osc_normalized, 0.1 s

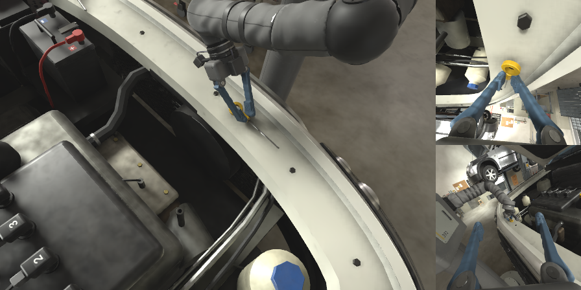R 364 -245 1139, 26 96 -12, 93 -28 -22, 124. L 421 242 868, -8 64 -77, -99 -13 -1, 13. Camera 765 539 1481, -33 -37 -87, -82 56 7

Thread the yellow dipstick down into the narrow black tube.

[0.000, 0.000, 0.000, 0.000, 0.000, 0.000, -1.00, 0.012, 0.008, 0.120, -0.070, -0.038, 0.024, 1.00]
